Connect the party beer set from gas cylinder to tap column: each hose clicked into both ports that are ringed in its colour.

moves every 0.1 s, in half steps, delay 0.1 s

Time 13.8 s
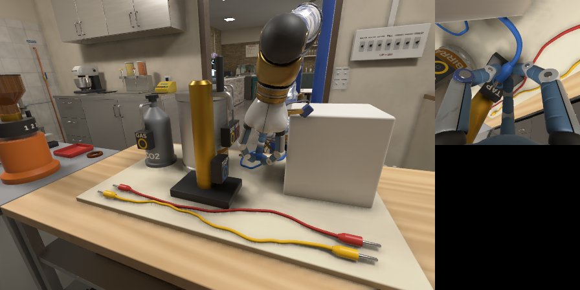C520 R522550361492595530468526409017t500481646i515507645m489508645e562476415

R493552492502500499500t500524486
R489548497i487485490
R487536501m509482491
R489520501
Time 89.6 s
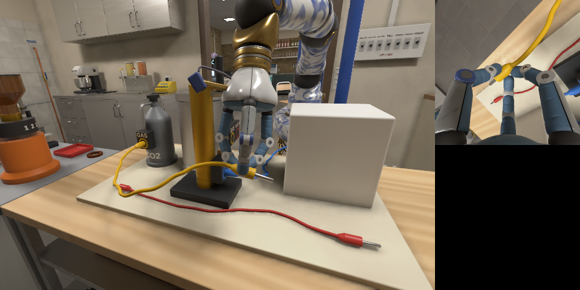C520 R506536326487594468510533594012t500482647i511508645m492507645e569476407

Rt501527484 B501448500
B501444500
B501442500
B502441500
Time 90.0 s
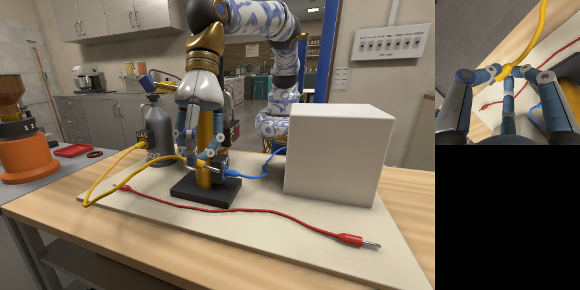C520 R485537336487594468510533594012t500482647i511508645m492507645e548476416

B502444500
B501447500
B501454500
B501460500
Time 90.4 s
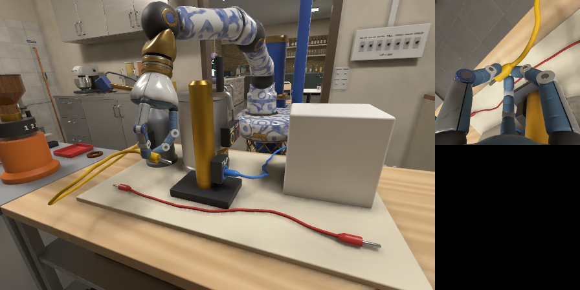C520 R462536346487594468510533594012t500482647i511508645m492507645e526476426

B501470500
B500479500
Rt501527484i489480489m502482493 B500490500
Rt501527484
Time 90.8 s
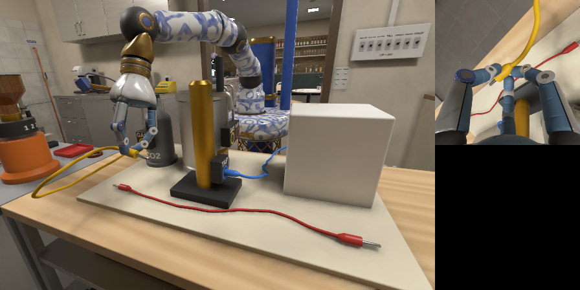C520 R451536351487594468510533594012t500482647i511508645m492507645e513476432

Rt501527483
Rt501527483
Rt501527483
Rt501527484
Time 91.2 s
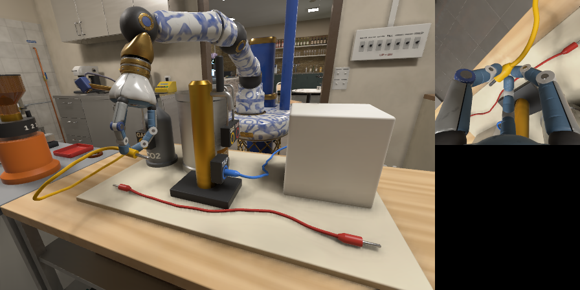C520 R452536351487594468510533594012t500482647i511508645m492507645e512476432

hold
hold
R496486518501502497500
R495470540502504496500
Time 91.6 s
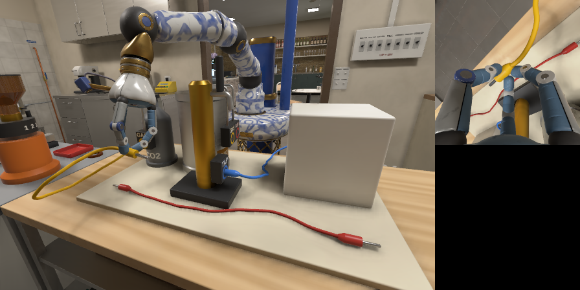C520 R452536351487594468510533594012t500482647i511508645m492507645e512476432

R497454559505504493500
R501444571507504489500
R507440581512500484500
R514438586515494482500
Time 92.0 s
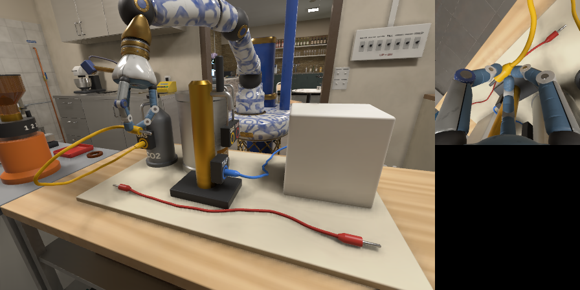C520 R452526365493596472514529595012t500482647i511508645m492507645e514465437

R523438586519488480500
R533442583519486478500
R543446579520484475500
R553450573519484473500
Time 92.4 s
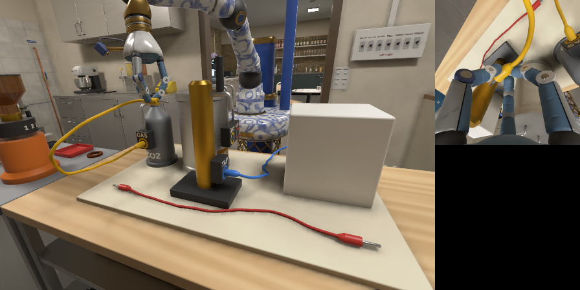C520 R458513383510598484509515598012t500482647i511508645m492507645e514456445

R566458564517488472500
R581466553513492474500
R596478535509492479500
R607486518507490484500e555468520
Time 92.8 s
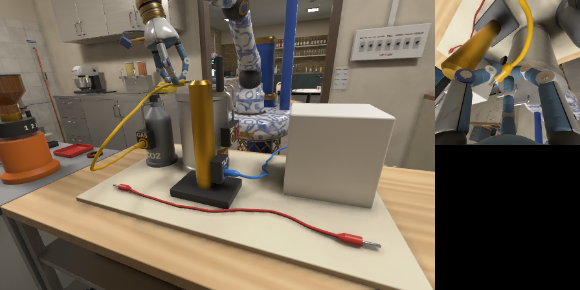C520 R475505396529595495503505600012t500482647i511508645m492507645e517448451

R608492501506482494500
R607494490505472504500
R603496488503464510500
R593502486501458511500
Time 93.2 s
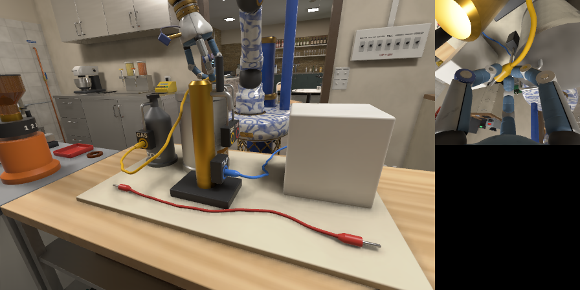C520 R498503396531595503486501599012t500482647i511508645m492507645e530441456

R574506488500458509500
R552508491498462505500
R538510494499468503500
R524508498499476503500
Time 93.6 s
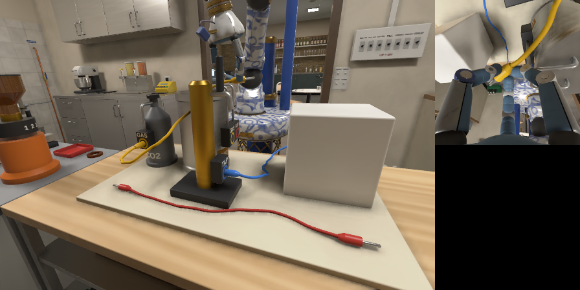C520 R513505394523597511457500590012t500482647i511508645m492507645e538439458

R512506500
R503502501500498500500
R500498500
hold
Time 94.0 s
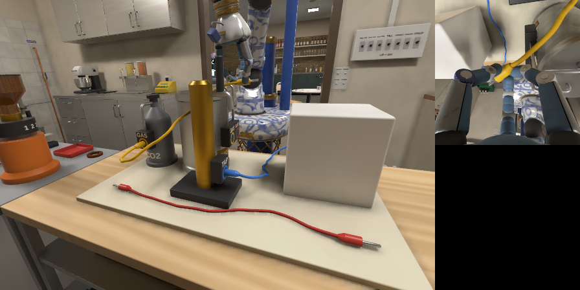C520 R515506394521597513450500586012t500482647i510508645m492507645e540439458

hold
hold
R509506500498488501500
R518512499498474501500
R525516500498464504500
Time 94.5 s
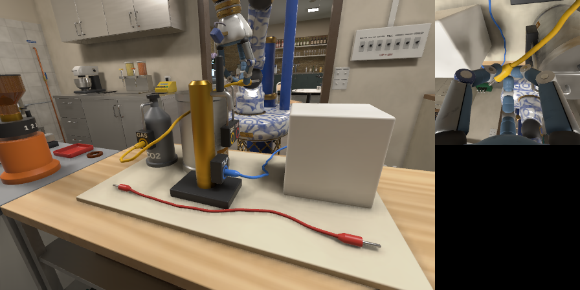C520 R517507394520597513444500583012t500482647i510508645m492507645e540439458

R526520501496456505500
R525522504495450503500
R524526502497446502500
R520528503497444502500
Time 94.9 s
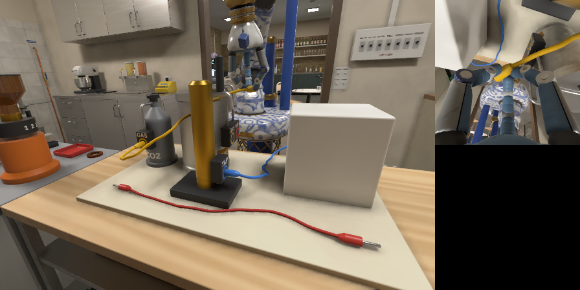C520 R521511395513598516422500563012t500482647i510508645m491507645e543438459

R518530504496444500500
R516528505496444498500
R513528502498444497500
R510530501500444496500
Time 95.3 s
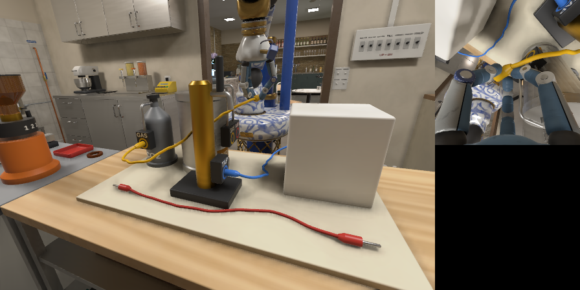C520 R526518396506598518402502519012t500482647i509509645m490506645e544438460

R507530501501444493500
R504530500502444492500
R502528499504444491500
R499528498505444488500
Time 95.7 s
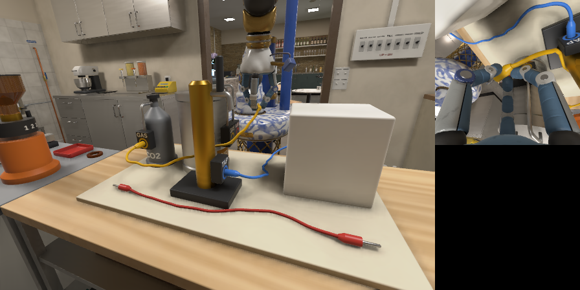C520 R527525396503598521403508476012t500482647i509509645m490506645e544439458

R496528498507446487500
R495528496508446486500
R494528494510446485500
R493528495511446487500t501527484i492479489m506484493
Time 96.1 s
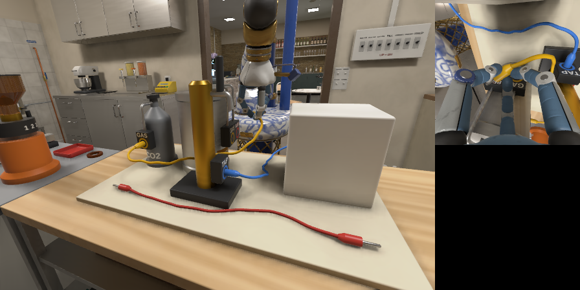C520 R526531395503596528423520439012t500482647i508509645m490506645e541443453

R494530497509446488500e497526470
R494532497508448486500e498526471
R494534497510450485500
R495536496509456488500
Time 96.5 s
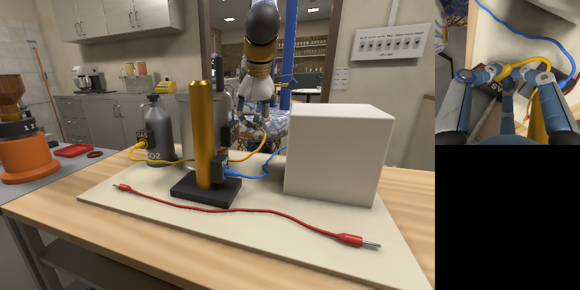C520 R525538394500593536455532416012t500482647i508509645m490506645e540449446

R497538495507464492500
R498538497503474494500
R499536498502482496500
R502520499
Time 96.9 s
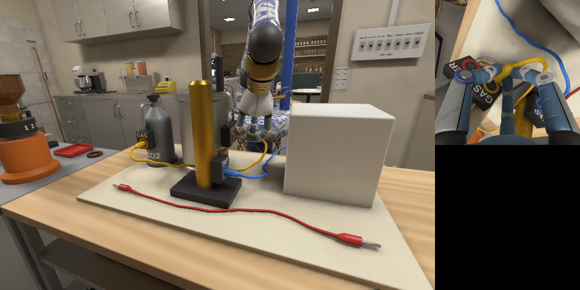C520 R524546394496592540478538410012t500482647i508509645m490506645e538454441

R502506499
R501500502499500498500
hold
R500498500501498497500t501528483i492478489m507483491
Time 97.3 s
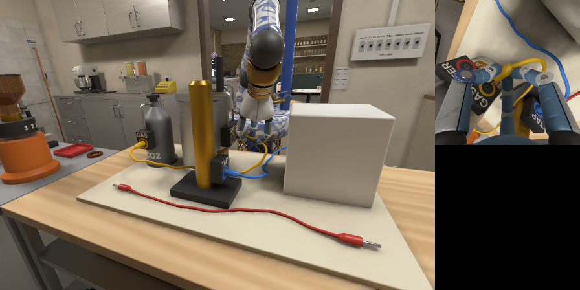C520 R524548394496591540482539410012t500482647i508509645m490506645e538455440

R499500498501486490500t501529482i491477488m508483490
R497502499500476484500
R492502502500482488500
R490500506500494496500
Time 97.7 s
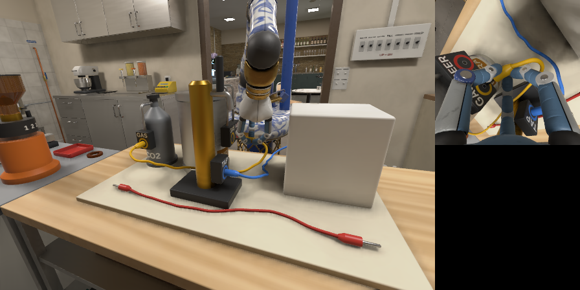C520 R523549394498591541495540409012t500482647i509509645m490506645e536456440

R487500505
R487498505
R485498506
R481500506
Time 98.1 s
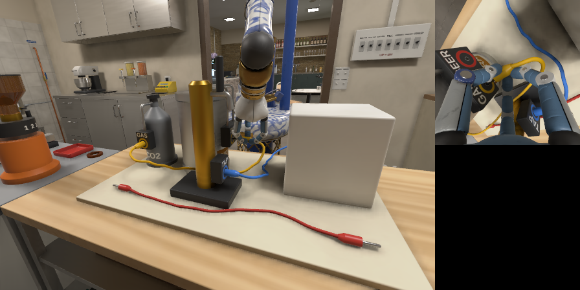C520 R521549395499591541496540409012t500482647i509509645m490506645e535455440

R482500505
R482500505
R479500507
R481500506499500498500
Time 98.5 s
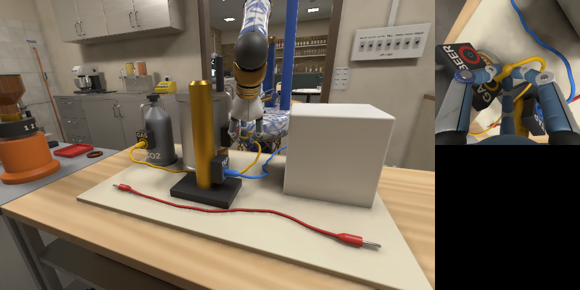C520 R518549396499591540496540409012t500482646i509509645m490506645e534455441

R484500504
hold
R492500502
R497500499
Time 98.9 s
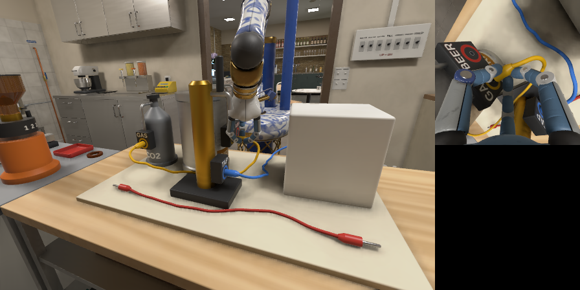C520 R517549396500592540496540408012t500482646i509509645m490506645e533454441

hold
hold
R498500501500500500500
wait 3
R500500500
hold
hold
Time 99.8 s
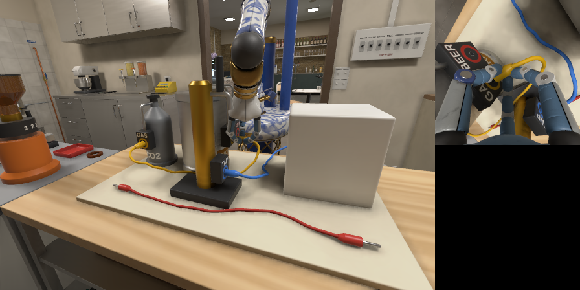C520 R517548396500592540495540409012t500482646i509509645m490506645e533454441

hold
Rt500528483i491479488m509484491
R498500501t500514493i494491495m505493496
Rt500499500i500500501m499500500
R496502500500498500500i501500500m499500500
Rt500499500i502500500m498501500
Rt500499499i503500499m497501500
Rt500498500i504501500m496502500
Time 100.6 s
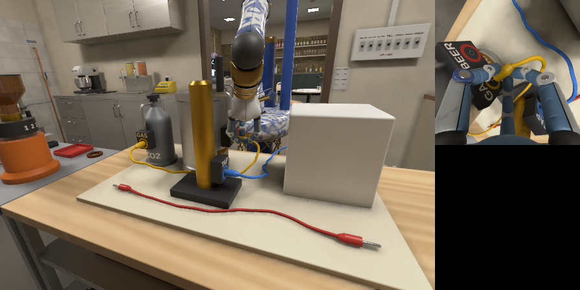C520 R517549396500592540496540409016t500480647i509511645m489507645e533454441

Rt500495500i509501501m493503501
Rt500495500i511501502m493503501
Rt500497500i510500502m495503501
Rt500501500m497502501
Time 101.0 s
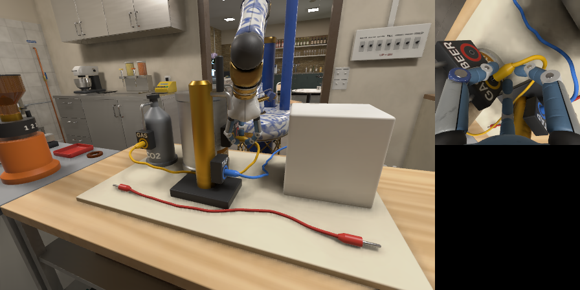C520 R517549396500592540496540409027t500475647i516512645m483510646e533454441

R506500499500508509500
R512502498502520520500t500502500i506500502
R517502497503526526500i507500502
R516504496502528529500
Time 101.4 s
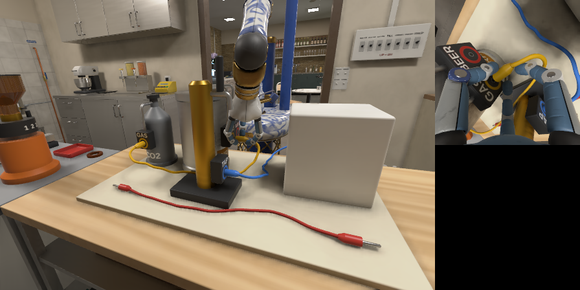C520 R517549396496591541487540409030t500476647i519512646m480512646e535455441

R512502498501522522500
R506500499
Ri500501500
hold
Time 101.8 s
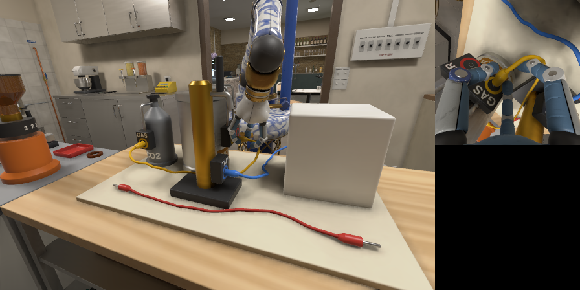C520 R520549395489590543468538413033t500477647i524512647m480512646e540456439

Ri498500499
Rt500505500i493497499m504497500
Ri489495499
Rt500505500i493497500m504497500
Rt500500499i495498500m501500500
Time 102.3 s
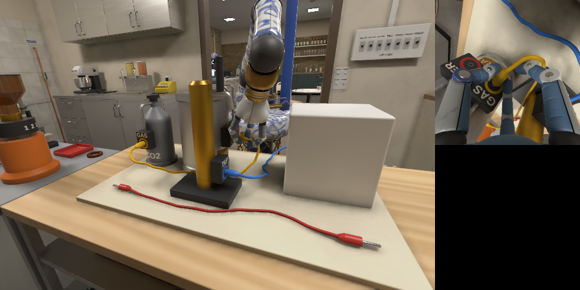C520 R520549395489590543468538413024t500480647i517510647m483510647e540456439

R498500501t500510496i488493494m513493494
Rt500527485i469482476m532481476
Rt500539472i459476455m542475456
Rt500540469i463476455m537474456
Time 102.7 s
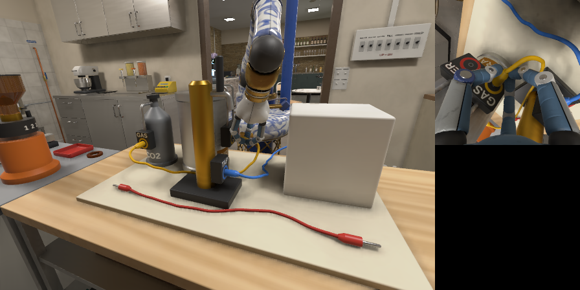C520 R520549395489590543468538413007t500483646i505506642m494509642e540456439

R497500502t500538470i467478460m533475460
R491500505t500537471i467479462m532475462
R489500504t500537472i467479463m531476463
Rm531476464
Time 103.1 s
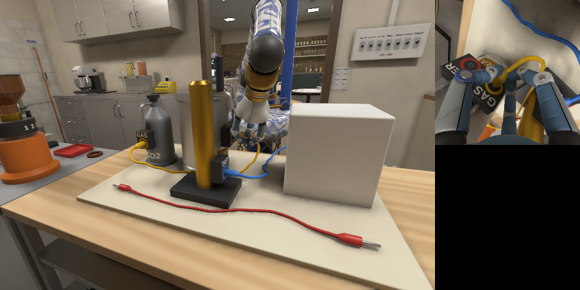C520 R520550396489590543468538413006t500484645i505505641m497509641e540456439

hold
Rt500536473i467479464
Ri468479464m530476465
R479502507
R461502513
R457502513
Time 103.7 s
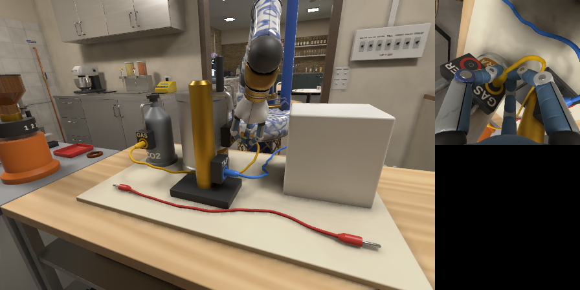C520 R518550396489590543468538413006t500484645i505505642m497509641e540456439

hold
R482502505
R488502502
R496502500
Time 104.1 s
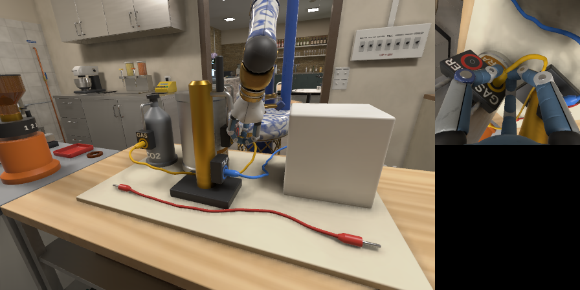C520 R517550397489590543467538413006t500484645i506505642m497508641e538456440

R502502499
R502502499
Ri468480465
Rm529477466
Rt500536474
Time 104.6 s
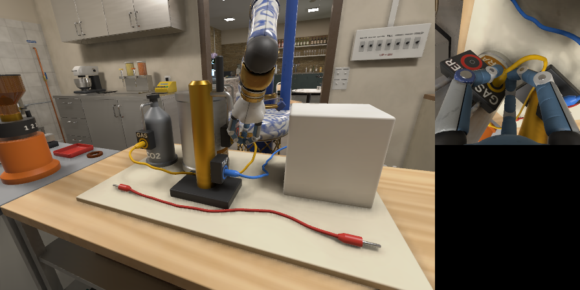C520 R517550396489589543467538413005t500484645i505505642m497508641e539456440

Rm530478466
R501502497t500531478i472482472m526480473
R502502496t500515491i489492490m510490491
R507502496t500496500i510504503m489503503
R511502496t500490501i518509505m482507505
R514492492t500489502i521510506
R514476488i521508505m488503503
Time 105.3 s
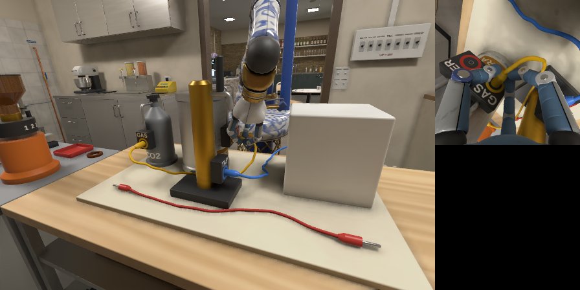C520 R518550396489589543468538413011t500481645i506506641m492509642e539456439

R512464484498504501500t500498500i514505502m495500501
R512458481498510504500t500501500i506502501
R510456485492522507500i497499500
R507458489488534511500i494497499
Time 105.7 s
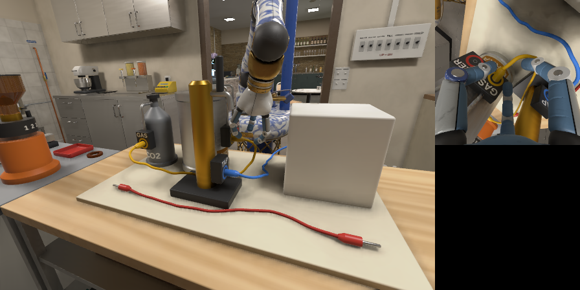C520 R521543392489590543464536414042t500473647i530516647m478513646e540456440

R504458495485544513500
R500458500483552514500i497499499
R498458504483556514500
R498456504483560514500i499500500
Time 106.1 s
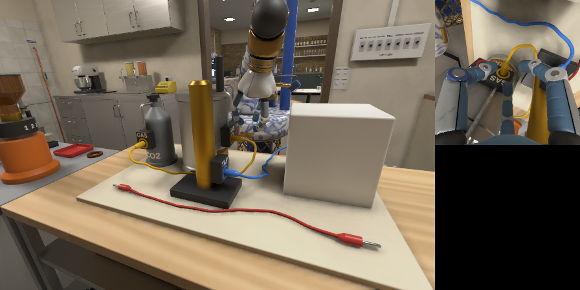C520 R522534391492593535435522427038t500474647i524514647m478513646e542451444

R496458500484558512500
R495462498484554509500
R494464494486554508500
R495462491488554507500
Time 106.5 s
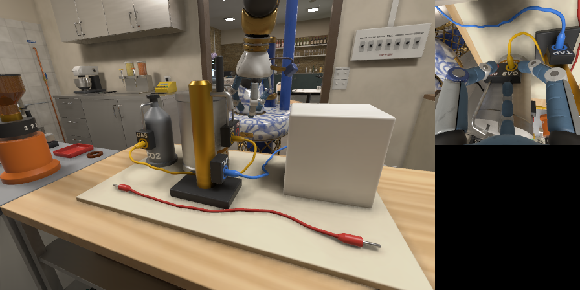C520 R521525390497597525408507461037t500474647i523514646m478513646e543444451

R493460488488552507500
R492460486489546504500
R493460483492534502500
R493464483496520500500
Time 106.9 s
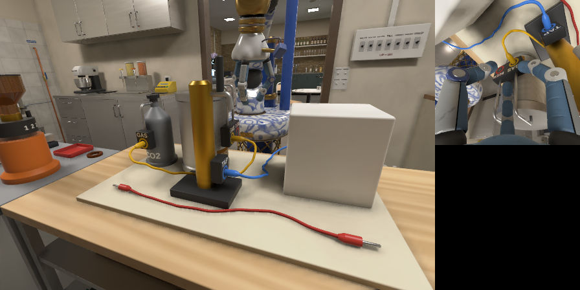C520 R520516388500599516400501499037t500473647i523514647m478513646e543442454

R496476489498508501500
R498488497500502500500
hold
hold
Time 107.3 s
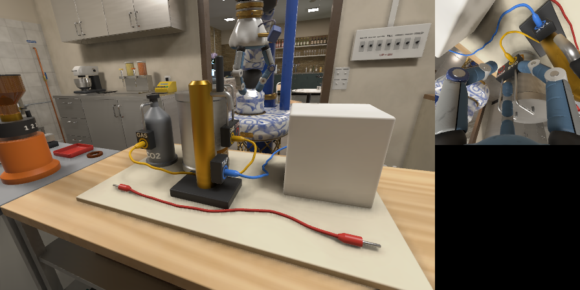C520 R519511385501599514400500508037t500473647i523514647m478513646e542442453

hold
B500502500
B499506500
B499512500
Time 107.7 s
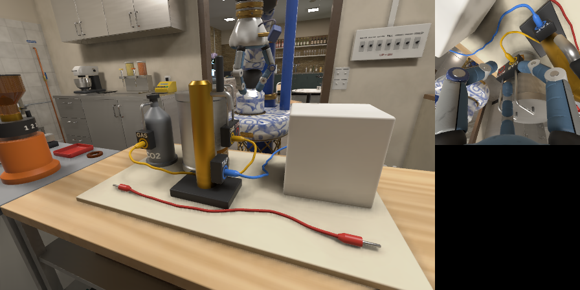C520 R519511385502599514400501508037t500474647i523514647m478513646e542442453

B498519500
B498525500
B497530501
B497535501
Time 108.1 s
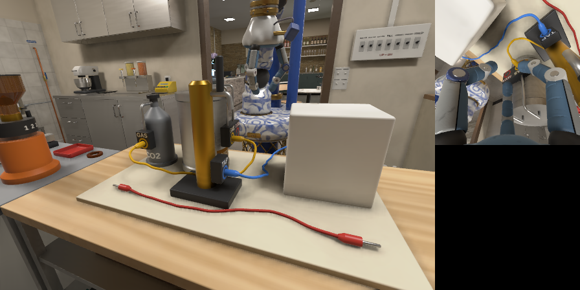C520 R528511382502599514400500508037t500474647i523514647m478513646e550442451

B497539501
B496542501
B496545501
B496547500
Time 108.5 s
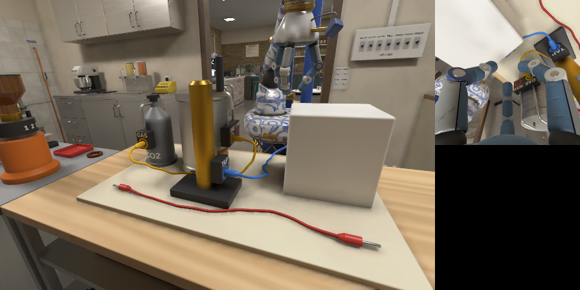C520 R543511376502599514400500508037t500474647i523514647m478513646e566442445

B496548501
B495548501
B495547501
B496546501
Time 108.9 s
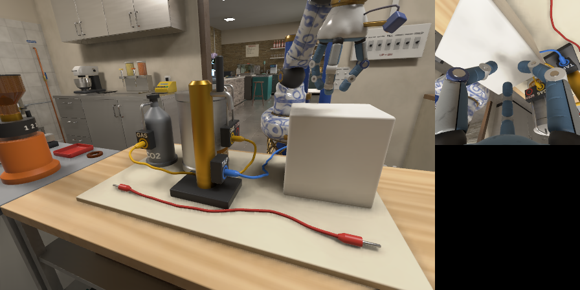C520 R566511368501599514400500508037t500474647i523514647m478513646e586442437

B497543501
B497541501
B496537500
B497531500
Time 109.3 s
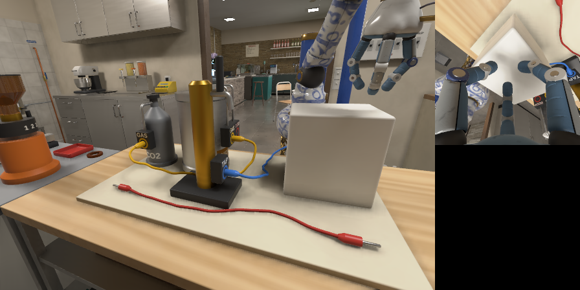C520 R584511361501599514400500507037t500473647i523514647m478513646e604442430

B498527501
B498521501
R500500500 B498515500
B499509500
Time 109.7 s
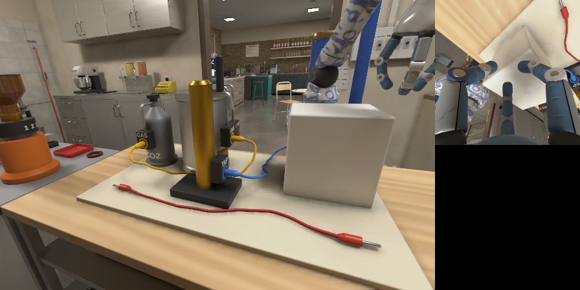C520 R595511357501599514400500507037t500473647i523514647m478513646e616442426

hold
hold
hold
hold
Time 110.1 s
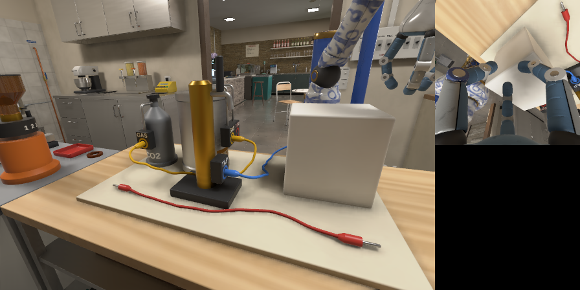C520 R596511357501599514400500507037t500474647i523514647m478513646e618442425

hold
hold
R482506485
R462512466500502500500
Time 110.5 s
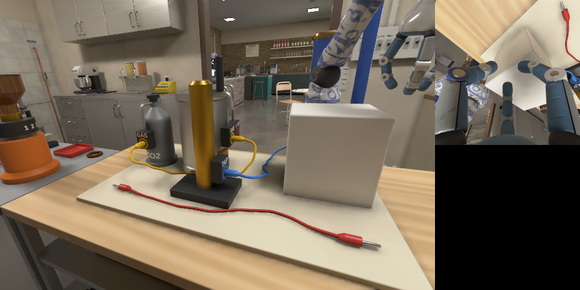C520 R596511357501599514400500507037t500473647i523513647m478513646e618442425

R443522447498512501500
R431526438497524502500
R429526439495540503500
R434528443493556504500
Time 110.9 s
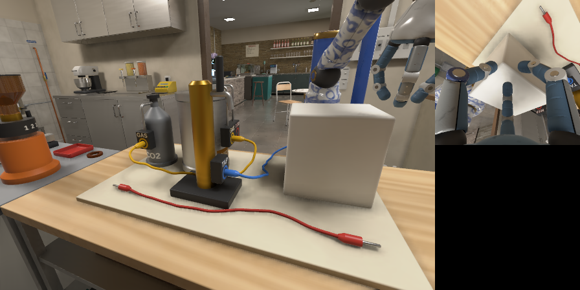C520 R583515345502599513402500521037t500473647i523513647m478513646e611453414

R442534450493564504500
R449540458492568502500
R455546466491570500500
R461550472491572500500
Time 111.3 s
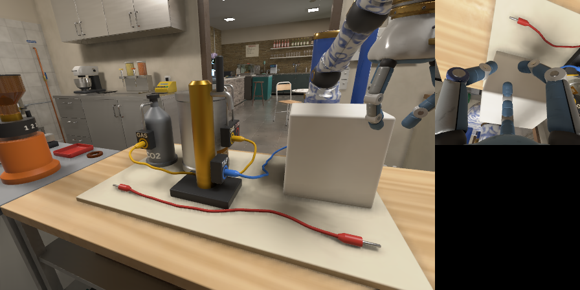C520 R570523334505600506423500564037t500474647i523514647m478513646e600468405

R468554477493572499500
R474560483494570497500
R480564488494570497500
R485568494494570494500
